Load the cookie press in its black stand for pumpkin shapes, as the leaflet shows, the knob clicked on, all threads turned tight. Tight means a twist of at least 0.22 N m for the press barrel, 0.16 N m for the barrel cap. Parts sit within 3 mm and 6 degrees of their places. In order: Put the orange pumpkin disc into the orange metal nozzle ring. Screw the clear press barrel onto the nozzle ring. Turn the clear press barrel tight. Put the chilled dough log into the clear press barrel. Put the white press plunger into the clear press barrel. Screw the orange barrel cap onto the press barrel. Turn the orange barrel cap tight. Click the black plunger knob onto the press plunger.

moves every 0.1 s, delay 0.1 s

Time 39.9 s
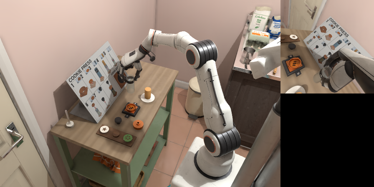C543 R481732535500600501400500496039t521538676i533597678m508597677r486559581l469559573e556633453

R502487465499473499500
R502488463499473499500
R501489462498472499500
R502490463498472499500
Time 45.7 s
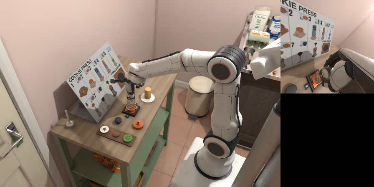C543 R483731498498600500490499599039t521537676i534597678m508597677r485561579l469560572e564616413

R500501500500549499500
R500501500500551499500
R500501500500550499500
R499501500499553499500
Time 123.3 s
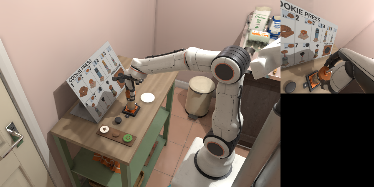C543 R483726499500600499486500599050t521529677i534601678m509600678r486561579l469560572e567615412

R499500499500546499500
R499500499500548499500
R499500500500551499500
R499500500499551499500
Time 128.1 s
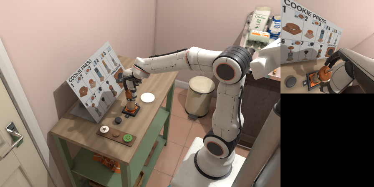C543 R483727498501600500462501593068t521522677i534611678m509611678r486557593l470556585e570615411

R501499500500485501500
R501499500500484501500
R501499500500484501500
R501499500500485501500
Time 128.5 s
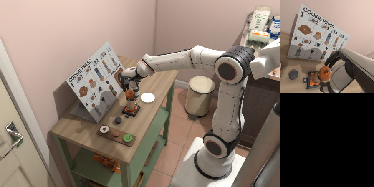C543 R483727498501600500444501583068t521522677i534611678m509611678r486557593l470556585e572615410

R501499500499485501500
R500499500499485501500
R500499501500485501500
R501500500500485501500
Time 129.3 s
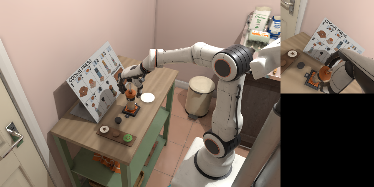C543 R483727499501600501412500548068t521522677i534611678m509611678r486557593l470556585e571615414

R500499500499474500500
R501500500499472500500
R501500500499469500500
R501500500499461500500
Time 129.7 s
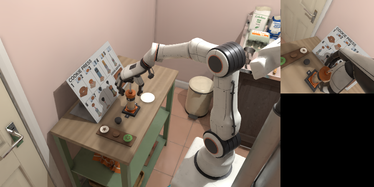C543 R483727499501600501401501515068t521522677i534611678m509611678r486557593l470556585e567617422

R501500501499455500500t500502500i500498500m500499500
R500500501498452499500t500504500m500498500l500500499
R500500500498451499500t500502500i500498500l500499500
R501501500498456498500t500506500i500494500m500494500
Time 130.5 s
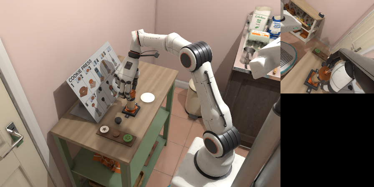C543 R482727499498600501456500410054t521528677i534604678m509602678r486557593l470555585e549633448

Rt501509499i499494499m500494499r500500499l501501499
Rt502521495i498485497m499486496r500500496l501501496
Rt503534490i498479495m499481494
Rt503532491i498482496m500484495r500500496l501501496
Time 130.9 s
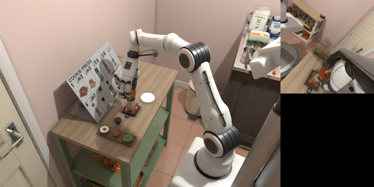C543 R483727499500600500457500410051t521531677i534603678m509602678r486557593l470556584e548634449

R501500500t503530492m500484495r500500496l501501497
Rt503528493m500485496r500500496l500501497
Rt502526494i498484497m500486496r500501496l500500497
Rt502523494i498486497m500487496r499501496l500501497
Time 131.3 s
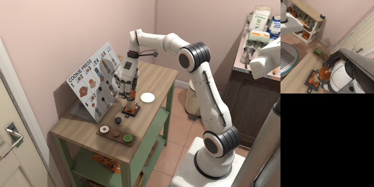C543 R483727499500600500457500410049t521531676i534602678m509601677r486557587l470557579e548634449

Rt502522495m500488496r499501496l500501497
R502500499500504500500t502520496i498488498m500489497r499501497l500501497
R502500499500519500500r500502498l500501497
R502500499501534500500r500502498
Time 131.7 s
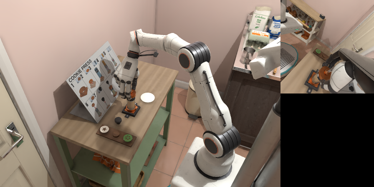C543 R482727499500600500454500411049t521531676i534602678m509601677r486558582l469559574e548633449

R503500499501544500500t502520496
R503500499501549501500t502519496m500490497r499502499
R503500499501550501500
R503500498502548501500
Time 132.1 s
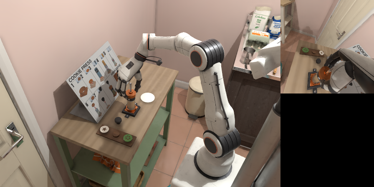C543 R483727499501600499412501453050t521531676i534602678m509601678r486560580l469560572e558624438

R502500498502541501500
R502500498502533501500
R501500498502528500500
R501500498501526500500
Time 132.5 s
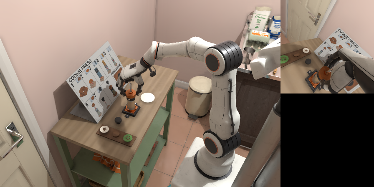C543 R483727499500600499401500513050t521531676i534602678m509601677r485561580l469560572e567617422

R502501498501524500500
R502501498501521500500
R501500498501517499500
R501500499501515499500
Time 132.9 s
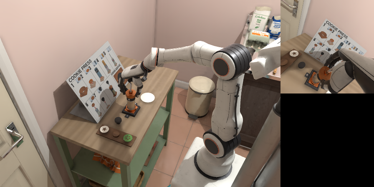C543 R483727499500600499412500547050t521531676i534602678m509601677r485561580l469560572e570615415

R501501499501515499500
R501501498501515499500
R501500498500515499500
R501500499500516500500
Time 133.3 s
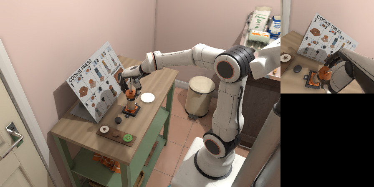C543 R483727499500600500425500566050t521531676i534602678m509601677r485561580l469560572e572615411

R501501499500516500500
R500500499500516499500
R500500499500516499500
R500500499501516499500
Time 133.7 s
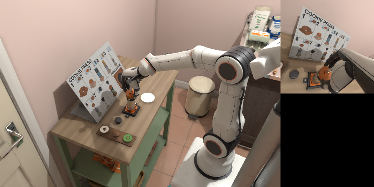C543 R483727499499600499443500582050t521530676i534602678m509601677r485561580l469560572e572615410

R501500499501517499500
R501500499500517499500
R500500499500517499500
R500500499500524499500
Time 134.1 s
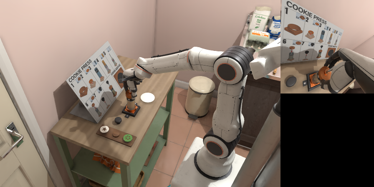C543 R483727499500600500466500594050t521530676i534602678m509601677r485561580l469560572e570615410

R500500499500534500500
R499500499500540499500
R499500499500546499500
R499500500500549499500
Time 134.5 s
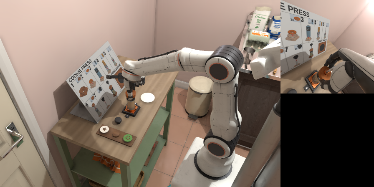C543 R483727499499600500511500599050t521530676i534602678m509600677r485561580l469560572e562617414

R500499500499550499500
R500500500499551499500
R500500500499553499500
R500500500499553499500
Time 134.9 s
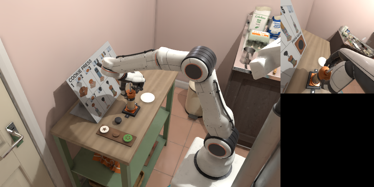C543 R483727499499600501570500571050t521530676i534602678m509600677r485561580l469560572e544624424

R500500500498554500500
R500500500498556500500
R500500500498557500500
R500500500499557501500
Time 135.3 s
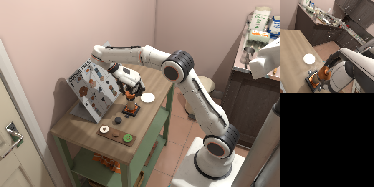C543 R483727499501600501599500487050t521530676i534602678m509600677r485561580l469560572e530638438

R501500500499554501500
R502500500499548502500
R501500501499545502500
R502500501499540502500
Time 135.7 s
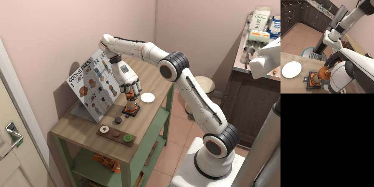C543 R482727499502600501566500425050t521530676i534602678m509600677r485561580l469560572e531646450

R502499501499535502500t501516497i499491498m500492498
R502499500500523502500t501507499i500496499m500497499
R501500500500510502500t501500500i500501500m500501500
Rt501499500m500501500
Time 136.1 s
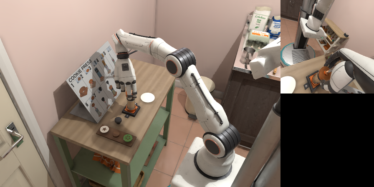C543 R483727499502600500516499401050t520530676i534601678m509600677r485561580l469560572e537643453

Rt501499500i500502500m500501500
Rt501498500i500502500m500502500
Rt501496500i500505500m500504500r500500501l500500501
Rt500493500i500507500m500509500r500500504l500499502
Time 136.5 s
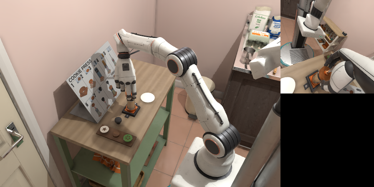C543 R483728499500600500511500401055t521528676i534604678m509603678r485561580l469560572e538643453

Rt500495500r500499506l501497507
Rm500504500r500498506l501498504
Rr500499504l501498507
R501499499500499500500m500499500r501497506l501499506
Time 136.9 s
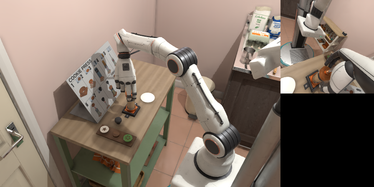C543 R483728499500600500511500401069t521522676i534611678m509612678r485560586l469557578e538643453

R501499499500497500500l501499505
R501499499500485500500r500498504
R500499499500471500500r500500503l501500501
R499500498501462500500
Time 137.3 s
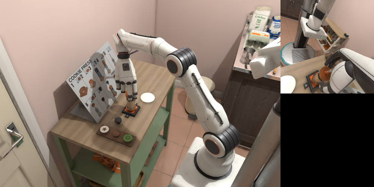C543 R483727499500600500522500402069t521522676i534611678m509611678r486557592l470555584e536644453

R500500498501457499500
R500499498500452499500
R500499499500449498500
R501500499501445498500
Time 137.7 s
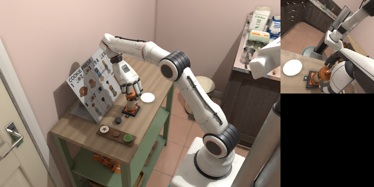C543 R482727499498600499576501435069t521522676i534611678m509611678r486557594l470556584e530644448

R501499498502444499500
R501498498501443499500
R501498498501444499500
R501498499502445499500
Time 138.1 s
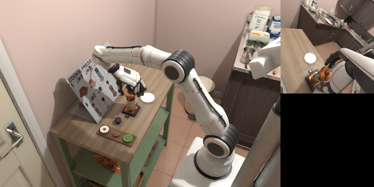C543 R483728499499600499600501502069t521522676i534611678m509611678r486557594l470556584e533634434

R501498499502448500500
R501498499501449500500
R501498499501450500500
R502498499501450501500
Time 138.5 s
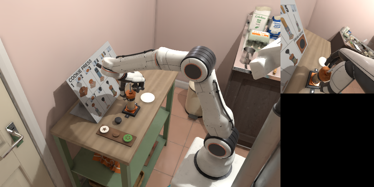C543 R483728499501600499560500580069t521522676i534611678m509611678r486557594l470556584e548622421

R502499499501452501500
R502499499501456501500
R502499499501460502500
R502498499500470502500
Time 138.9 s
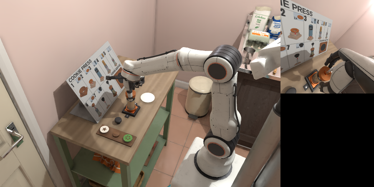C543 R483728499502600499492501600069t521522676i534611678m509611678r486557594l470556584e565616413

R502498500500479502500
R501499500500484501500
R501499500500485501500
R500499500500485501500
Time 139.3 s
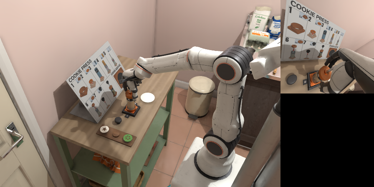C543 R483728498502600500456501590069t521522676i534611678m509611678r486557594l470556584e570615411

R501499500500484501500
R502499500500485501500
R501499500500485501500
R501500500500485501500
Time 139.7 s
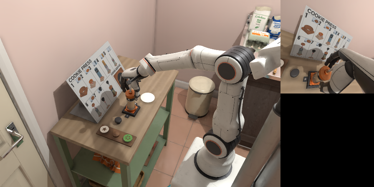C543 R483728499501600500438501579069t521522676i534611678m509611678r486557594l470556584e572615410

R501500500499485501500
R501500500499485501500
R500499500499485501500
R500499500499486501500
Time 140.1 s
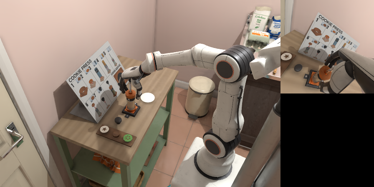C543 R483728499501600501420500560069t521522676i534611678m509611678r486557594l470556584e571615412

R501499500499486501500
R501500500500483500500
R500499500500478500500
R500499500499473500500
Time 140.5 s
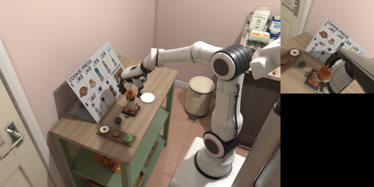C543 R483728499501600501408500540069t521522676i534611678m509611678r486557594l470556584e570616416

R501500500499472501500
R501500500499469501500
R501500500499462500500
R501500501499456499500t500502500i500498500m500499500
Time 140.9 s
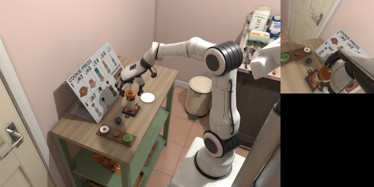C543 R483727499500600501400500497069t521522676i534611678m509611678r486557594l470556584e566618425

R500501501498452499500t500504500i499497500m500498500r499500499
R500500501498450499500t500502500m500499500r499500500
R501501500498454498500t500506500i500494500m500494500
R501501499498463498500t500509500m500490500
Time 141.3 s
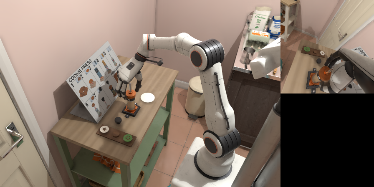C543 R483727499498600502427500432064t521524676i533609678m509610678r486557594l470556584e555627442

R501500499499476498500t500504500i500494500m500495500
R501500500499491498500t500503500i500495500
Rt500508499i499495499m500496499r500500499l500500499
Rt501523495i499489498m500489497r500500496l500500497
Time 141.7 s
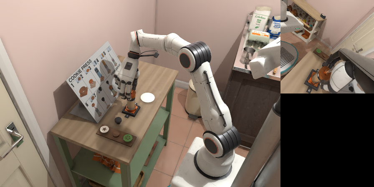C543 R483727499499600501457500410053t521529677i534603679m509603678r486557594l470556584e548633449

Rt503535490i498483495m499483494l501500496
R501500499500509499500t503532491i498484496m499485495r500500496l501501496
R501499499500523499500i498483496m500484495r500500496l501501496
R502499499500537500500t502530493m500484496r500501496
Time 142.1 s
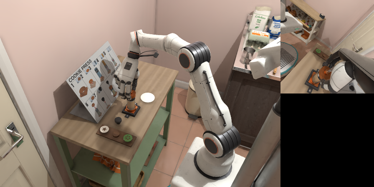C543 R483728499500600500452500412049t521532676i534602678m508602677r486556590l470556580e549633448

R502499499501547501500t502528493i498484497m500485496r500501496l501501497
R502500498501551501500t502527493i498485497m500486496r500501496l500501497
R502500498501550501500t503525494i498486497m500487496r500501496l500501497
R502500499502546501500t503523495i499488498m500488497r500501496l500501497
